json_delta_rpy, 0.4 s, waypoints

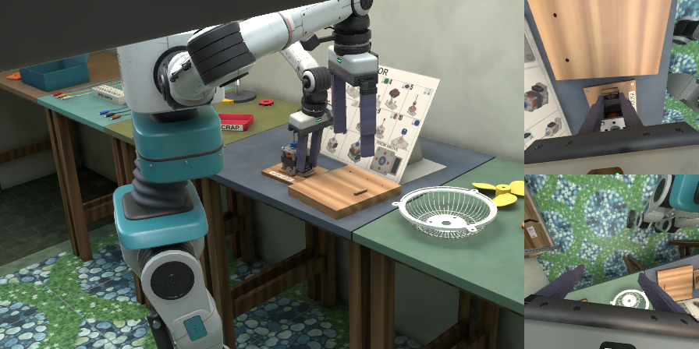R 331 -386 319, 0 0 -100, 0 100 0, 128. L 405 161 44, -9 19 -98, -90 -43 0, 36. Base. Camera -111 -1522 771, 21 90 -39, 97 -25 -6

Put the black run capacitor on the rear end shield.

{"right": {"position": {"x": -0.1, "y": 0.0, "z": 0.1}}, "left": {"position": {"x": -0.7, "y": -0.1, "z": 0.0}, "rotation": {"roll": 0.0, "pitch": 0.0, "yaw": 0.1}, "grip": 0.37}, "base": {"forward": 0.1, "left": 0.0, "turn_left": 0.0}}
